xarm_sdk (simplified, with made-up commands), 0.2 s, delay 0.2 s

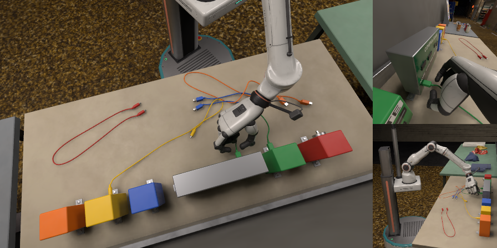R 731 -403 848, 45 -21 -87, -41 -91 0, 15, tips 24 40 154, 24 93 156, 9 61 104, -14 57 93, -31 56 84. Base. Camera 743 -598 1510, -28 16 -94, 60 80 -4
arm.set_servo_cartesian([731.0, -402.9, 848.1, 179.9, -29.6, -24.3])
arm.set_gripper_position(97)
arm.move_thumb(24.0, 40.3, 154.5)
arm.move_index(24.3, 93.1, 156.3)
arm.move_middle(9.0, 61.2, 103.9)
arm.move_ring(-14.2, 57.0, 93.3)
arm.move_little(-30.6, 55.8, 84.2)
base.move(0.0, 0.0, 0.0)

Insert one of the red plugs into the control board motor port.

arm.set_servo_cartesian([729.5, -402.3, 856.8, 179.9, -29.6, -24.3])
arm.set_gripper_position(90)
arm.move_thumb(23.9, 40.7, 154.4)
arm.move_index(24.3, 92.7, 156.1)
arm.move_middle(8.7, 61.8, 106.0)
arm.move_ring(-14.2, 57.0, 93.9)
arm.move_little(-30.4, 56.1, 84.5)
base.move(0.2, -0.1, 0.0)
